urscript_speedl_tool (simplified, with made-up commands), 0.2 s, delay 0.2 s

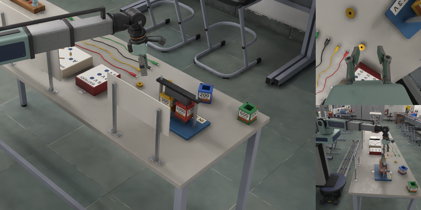R -12 1152 1814, 19 98 -1, -4 -1 -100, 48. Base. Camera 1260, 2 59 81, 100 -4 0

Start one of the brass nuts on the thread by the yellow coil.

speedl(in_tool([-0.017, -0.026, 0.072, 0.03, -0.12, -0.15]), a=5)
rq_move(127)
set_base([0.000, 0.000, 0.00])
